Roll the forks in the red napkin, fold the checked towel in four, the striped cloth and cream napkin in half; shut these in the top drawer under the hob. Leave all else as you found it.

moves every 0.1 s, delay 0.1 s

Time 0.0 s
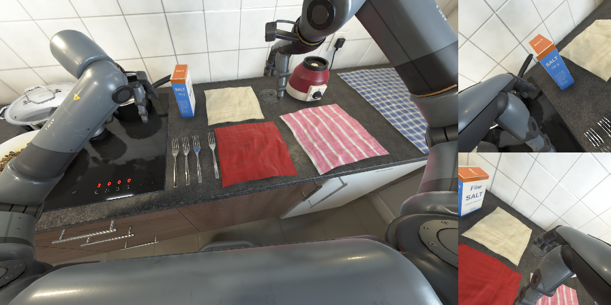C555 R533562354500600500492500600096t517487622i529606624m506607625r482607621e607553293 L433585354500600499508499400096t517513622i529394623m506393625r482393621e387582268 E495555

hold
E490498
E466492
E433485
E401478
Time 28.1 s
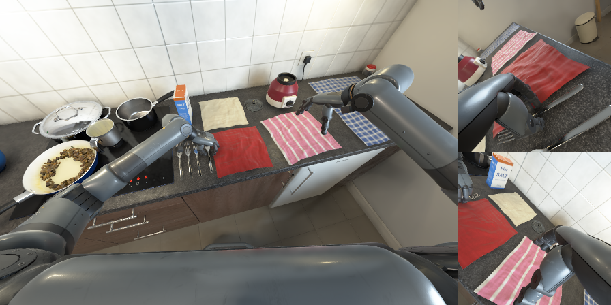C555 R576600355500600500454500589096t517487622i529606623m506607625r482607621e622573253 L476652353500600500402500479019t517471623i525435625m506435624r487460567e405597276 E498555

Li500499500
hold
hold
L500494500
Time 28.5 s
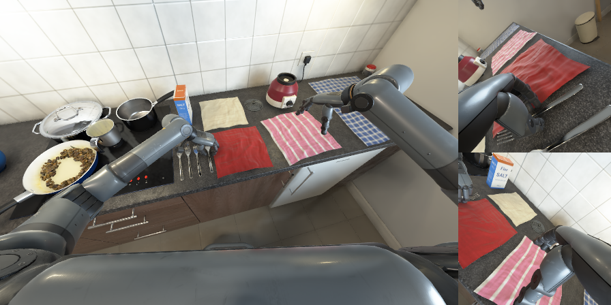C555 R576600355500600500454500589096t517487622i529606623m506607625r482607621e622573253 L476652353500600500402500479020t516471623i525435625m506435624r487460567e405597276 E498555

L500486500t501500501
L499481500
L500482499
L500489500
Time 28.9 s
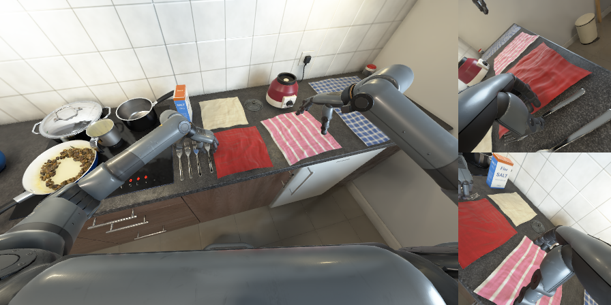C555 R576600355500600500454500589096t517487622i529606623m506607625r482607621e622573253 L475647353500600500402500479020t517472624i525435625m506435624r487460567e404596276 E498555

L500496500t500500499
hold
hold
hold
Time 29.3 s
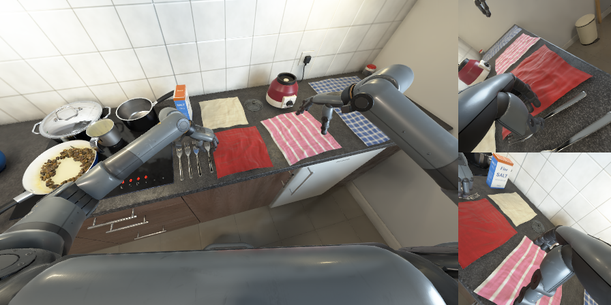C555 R576600355500600500454500589096t517487622i529606623m506607625r482607621e622573253 L476645353500600500402500479020t517471623i525435625m506435624r487460567e403595277 E498555

Lt499505501i500494501m500503498
Lt499517503i502481503m500515486
Lt500529501i503472501m500522468
Lt501534498i503468498m500517461
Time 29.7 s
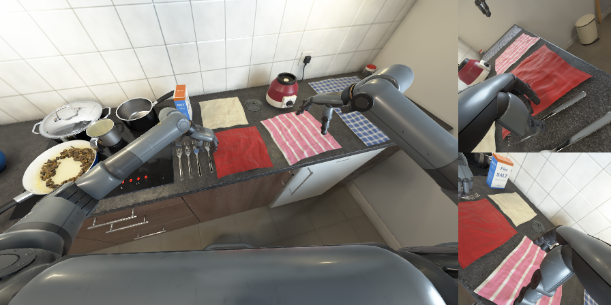C555 R576600355500600500454500589096t517487622i529606623m506607625r482607621e622573253 L475645353500600500402500479031t516482626i526422627m506446615r487460567e403595277 E498555

Lt500526496i502478496m500507470
Lt500515497m500501485
Lm500500494
Lm500499496
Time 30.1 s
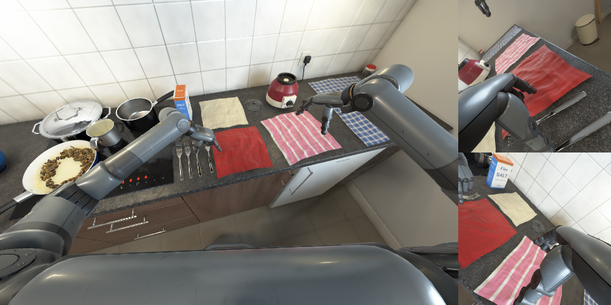C555 R576600355500600500454500589096t517487622i529606623m506607625r482607621e622573253 L475645353500600500402500479067t517512622i529399625m506458579r487460567e403595277 E498555

Lm500499497
Lt500492502i500499500m500499498
Lt500486502i499505500
Lt500483499i499510500
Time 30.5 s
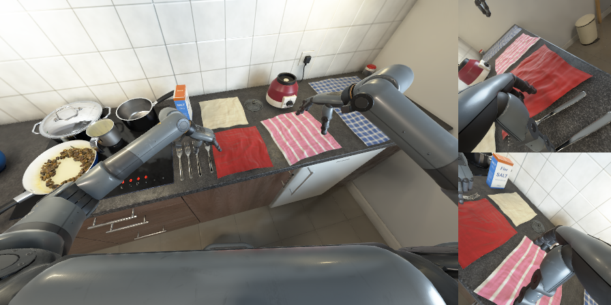C555 R576600355500600500454500589096t517487622i529606623m506607625r482607621e622573253 L476645353500600500402500479065t517509623i529399625m506456575r487460567e403595277 E498555

Lt500487495i499511499
Lt500489489i499510494
Lt500489486i499511487
Lt500490489i499511485
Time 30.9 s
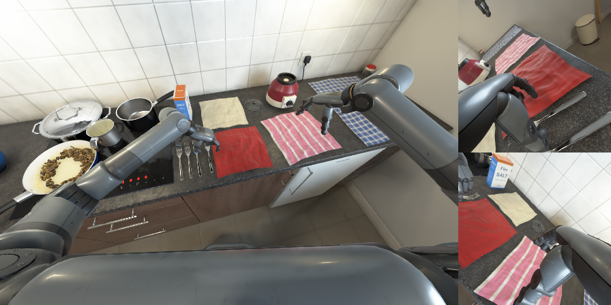C555 R576600355500600500454500589096t517487622i529606623m506607625r482607621e622573253 L476645353500600500402500479038t517490616i527414622m506456575r487460567e403595277 E498555

Lt500490494i499510490
Lt500490498i499510496
Lt500488500i499510499
Lt500494500i499506499
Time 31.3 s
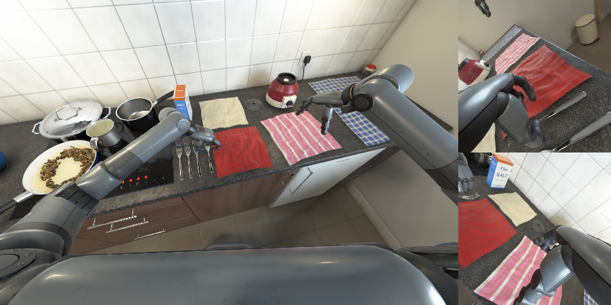C555 R576600355500600500454500589096t517487622i529606623m506607625r482607621e622573253 L476645353500600500402500479018t517477608i526428609m506456575r487460567e403595277 E498555

Lt501499499i500503498m500500498r500500499
Lt500507500i500502500m500500499r500501500
Lt500501500i500504501r500500501
Lt500498500m500500501r500500501
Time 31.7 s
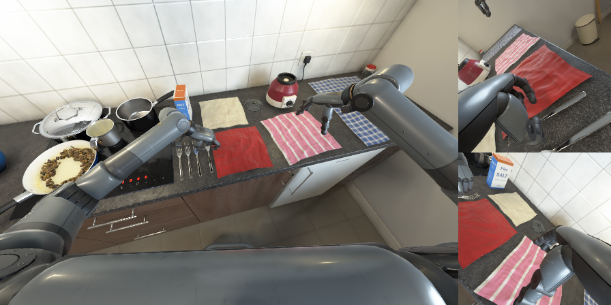C555 R576600355500600500454500589096t517487622i529606623m506607625r482607621e622573253 L476645353500600500402500479015t517476608i526434608m506456574r487460566e403595277 E498555

hold
Lt500496500
Lt500494498i499507497m500500499r500500498
Lt499500500i500500499m500499500r500500499
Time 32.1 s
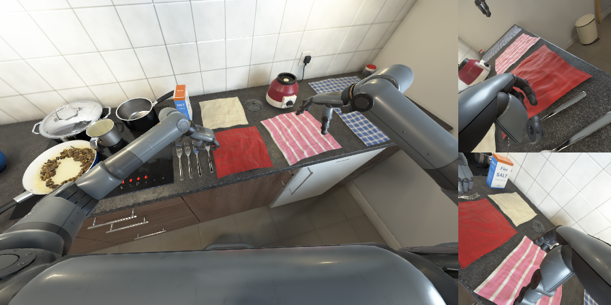C555 R576600355500600500454500589096t517487622i529606623m506607625r482607621e622573253 L476645353500600500402500479009t517472608i525437609m506456575r487460567e403595277 E498555

Lt500499499i500502499m500500499
Lt500501501i500497501m500500501r500500501
Li500498501
hold
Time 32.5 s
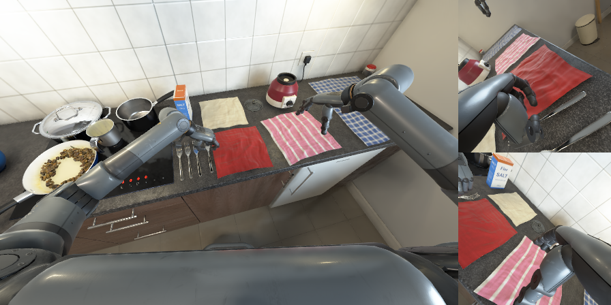C555 R576600355500600500454500589096t517487622i529606623m506607625r482607621e622573253 L476645353500600500402500479006t517470607i525438608m506456575r487460566e403595277 E498555

hold
L500506502500494500500
L500513504500489500500
L499515503500487500500
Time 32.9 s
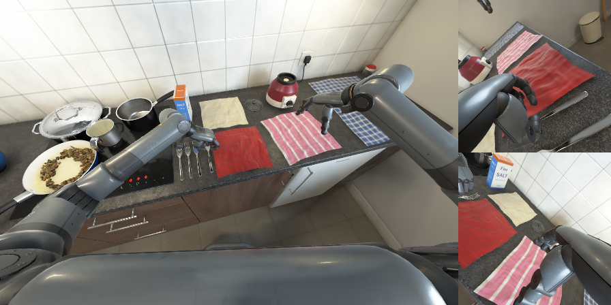C555 R576600355500600500454500589096t517487622i529606623m506607625r482607621e622573253 L475647354500600500404500473007t517471608i525437609m506456575r487460567e403596276 E498555

L499513502501487500500
L500510501501492500500
L500509500
L500508500
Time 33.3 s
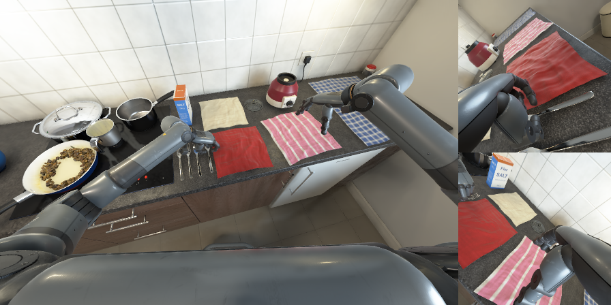C555 R576600355500600500454500589096t517487622i529606623m506607625r482607621e622573253 L475652355500600500409500459007t517471608i525437609m506456575r487460567e404599273 E498555

L500508500500500500500
L500507500
L500505500
L500503500
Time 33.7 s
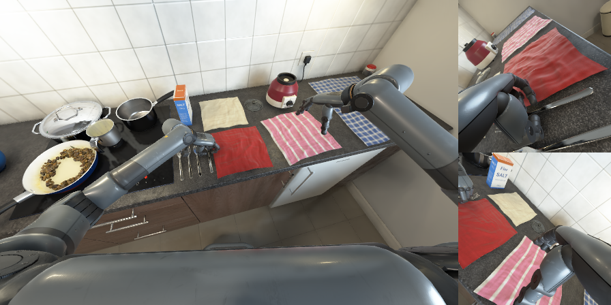C555 R576600355500600500454500589096t517487622i529606623m506607625r482607621e622573253 L475655354500600500409500459007t517471608i525437609m506456575r487460567e405600272 E498555

hold
hold
hold
L500501499
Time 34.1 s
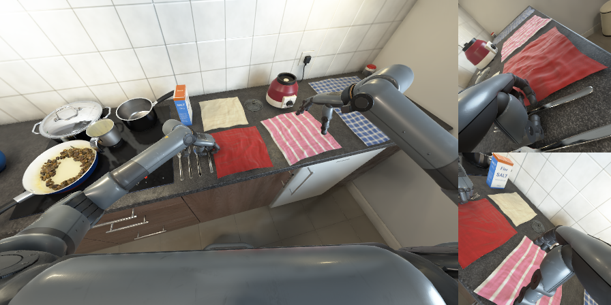C555 R576600355500600500454500589096t517487622i529606623m506607625r482607621e622573253 L475656355500600500409500459007t517471608i525437609m506456575r487460567e405600272 E498555

L500502499
hold
hold
hold
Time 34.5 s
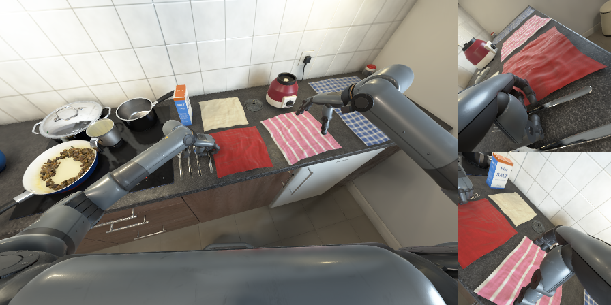C555 R576600355500600500454500589096t517487622i529606623m506607625r482607621e622573253 L475656354500600500409500459007t517471608i525437609m506456575r487460567e405601272 E498555

Lt500495500i500505500
hold
Li500505500
Lt500497500i500505500
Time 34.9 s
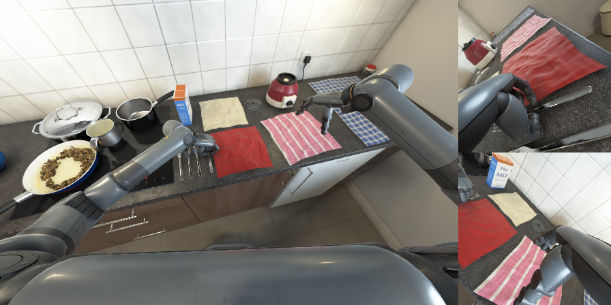C555 R576600355500600500454500589096t517487622i529606623m506607625r482607621e622573253 L475656354500600500409500459001t517467608i525441609m506456575r487460567e405601272 E498555

Li500505500
Lt500498500i500505500
Lt500501500i500501500
Lt501499498i500502498m500500499r500500499
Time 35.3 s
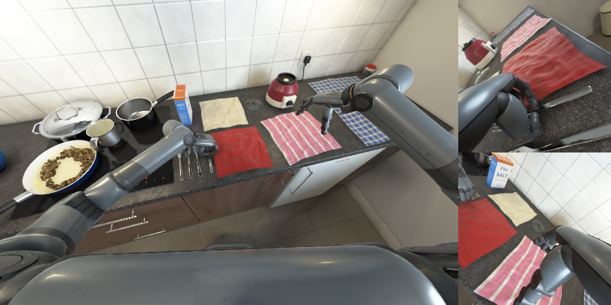C555 R576600355500600500454500589096t517487622i529606623m506607625r482607621e622573253 L475656354500600500409500459000t517465608i525446609m506456575r487460567e405601272 E498555

Lt501497498i500502498m500500497r500500497
hold
Lt500496499i500503499m500500497r500500497
Lm500500497r500500497
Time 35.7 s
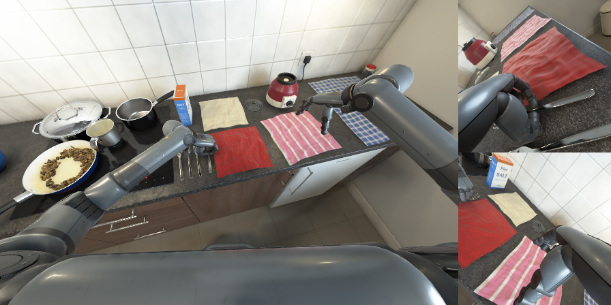C555 R576600355500600500454500589096t517487622i529606623m506607625r482607621e622573253 L475656354500600500409500459000t517465607i525446608m506456573r487460564e405601272 E498555

Lm500500497r500500497
Li500504498m500500497r500500497
Lm500500497r500500497
L500498500
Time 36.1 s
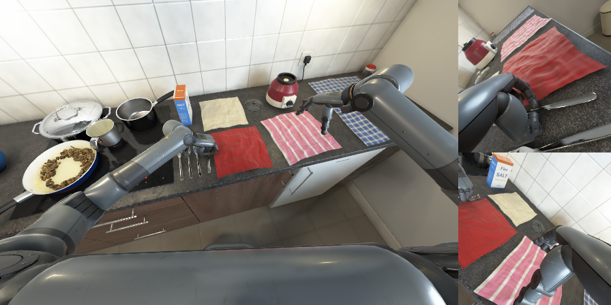C555 R576600355500600500454500589096t517487622i529606623m506607625r482607621e622573253 L475656354500600500409500459000t517464607i525447609m506456569r487460560e405601272 E498555

L500494500t501496499m500500497r500499498
L500491500
L500491500
L500491500
